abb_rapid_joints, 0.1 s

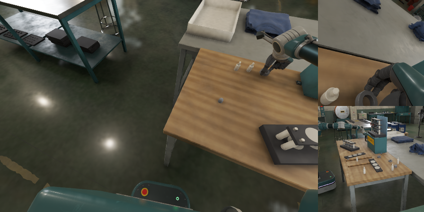R joints 95 42 -116 52 72 -57 67, 722 -425 37, -2 -1 -100, 71 -71 -1, 34, tips 15 22 124, 24 70 126, 6 71 125, -10 40 61, -21 40 55. Torso joints 617. Base. Camera 125 8 505, 54 10 -84, 17 -99 0
MoveAbsJ [95.3,41.7,-115.8,52.2,71.8,-56.6,66.9], vmax, fine, tool0;
g_MoveTo 34.0;
Set_thumb [15.2,21.7,124.2];
Set_index [24.3,70.5,125.6];
Set_middle [6.1,70.8,125.2];
Set_ring [-9.8,40.5,61.3];
Set_little [-20.8,39.6,55.4];
Set_torso [616.5];
Set_base [0.0,0.0,0.0];

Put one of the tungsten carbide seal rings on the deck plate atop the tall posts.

MoveAbsJ [101.7,51.1,-116.7,67.4,68.9,-59.1,67.4], vmax, fine, tool0;
g_MoveTo 19.1;
Set_thumb [17.1,43.4,119.1];
Set_index [22.9,58.6,123.2];
Set_middle [5.4,60.0,122.0];
Set_ring [-9.8,40.4,58.4];
Set_little [-20.4,40.0,53.5];
